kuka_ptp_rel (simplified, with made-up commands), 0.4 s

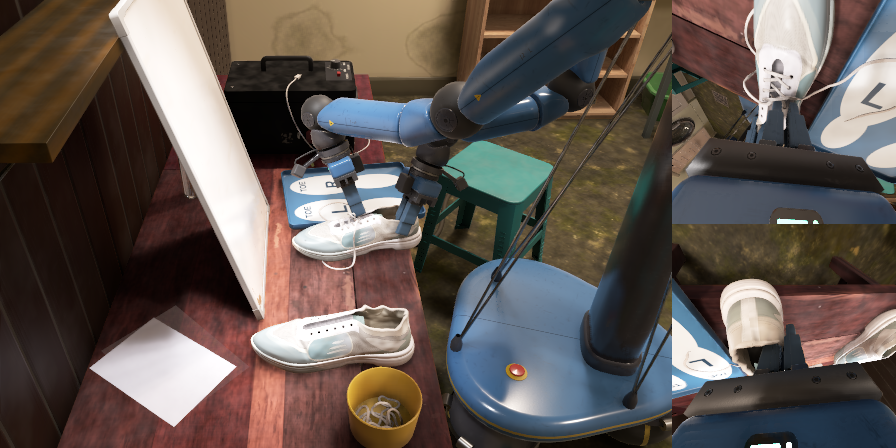R joints -39 -5 95 10 -64 2, 383 72 58, 24 38 -89, -58 79 19, 9. L joints -20 33 46 0 -106 -134, 484 65 81, -43 15 -89, 36 -88 -32, 9. Torso joints 497. Base. Camera 239 1090 825, 22 -77 -60, -96 -28 1

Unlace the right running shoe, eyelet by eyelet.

R: GRIP(0.0)
L: PTP_REL {A1 0.00, A2 0.02, A3 -0.05, A4 0.00, A5 0.02, A6 0.00}
L: GRIP(0.3)
